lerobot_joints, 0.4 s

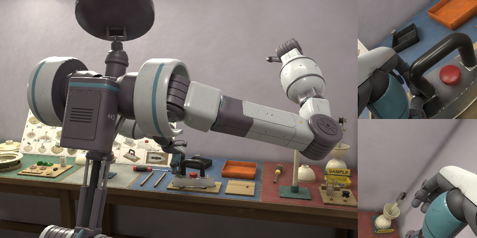R joints 68 62 -18 105 34 -84 40, 763 -561 485, 34 -17 -93, 83 -41 38, 46, tips 22 25 153, 34 91 155, 9 91 154. L joints 95 32 -105 115 32 -78 97, 623 -7 61, 0 0 -100, -100 -1 0, 0, tips 25 -44 134, 29 -69 136, 9 -54 85. Torso joints 507. Base. Camera -988 -625 677, 92 35 -20, 35 -93 0
{"right_j1.pos": 68.2, "right_j2.pos": 61.7, "right_j3.pos": -17.9, "right_j4.pos": 104.6, "right_j5.pos": 34.5, "right_j6.pos": -84.3, "right_j7.pos": 39.8, "right_grip.pos": 39, "right_thumb_x.pos": 21.8, "right_thumb_y.pos": 24.5, "right_thumb_z.pos": 152.8, "right_index_x.pos": 34.0, "right_index_y.pos": 91.2, "right_index_z.pos": 154.7, "right_middle_x.pos": 9.2, "right_middle_y.pos": 91.1, "right_middle_z.pos": 154.1, "left_j1.pos": 95.3, "left_j2.pos": 31.9, "left_j3.pos": -104.9, "left_j4.pos": 115.4, "left_j5.pos": 31.5, "left_j6.pos": -77.8, "left_j7.pos": 97.4, "left_grip.pos": 0, "left_thumb_x.pos": 25.3, "left_thumb_y.pos": -44.4, "left_thumb_z.pos": 133.9, "left_index_x.pos": 28.9, "left_index_y.pos": -69.1, "left_index_z.pos": 136.4, "left_middle_x.pos": 9.1, "left_middle_y.pos": -54.4, "left_middle_z.pos": 85.3, "t1.pos": 507.3, "forward.pos": 0.0, "left.pos": 0.0, "turn_left.pos": 0.0}

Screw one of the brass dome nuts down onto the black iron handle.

{"right_j1.pos": 68.5, "right_j2.pos": 61.6, "right_j3.pos": -17.9, "right_j4.pos": 104.8, "right_j5.pos": 34.4, "right_j6.pos": -84.5, "right_j7.pos": 39.8, "right_grip.pos": 39, "right_thumb_x.pos": 21.7, "right_thumb_y.pos": 24.8, "right_thumb_z.pos": 152.8, "right_index_x.pos": 34.0, "right_index_y.pos": 91.4, "right_index_z.pos": 154.1, "right_middle_x.pos": 9.2, "right_middle_y.pos": 91.2, "right_middle_z.pos": 154.1, "left_j1.pos": 96.8, "left_j2.pos": 33.2, "left_j3.pos": -106.3, "left_j4.pos": 115.9, "left_j5.pos": 31.5, "left_j6.pos": -72.7, "left_j7.pos": 92.7, "left_grip.pos": 0, "left_thumb_x.pos": 26.3, "left_thumb_y.pos": -61.4, "left_thumb_z.pos": 124.9, "left_index_x.pos": 30.9, "left_index_y.pos": -53.0, "left_index_z.pos": 125.4, "left_middle_x.pos": 9.0, "left_middle_y.pos": -54.4, "left_middle_z.pos": 85.9, "t1.pos": 506.4, "forward.pos": 0.0, "left.pos": -0.1, "turn_left.pos": 0.0}
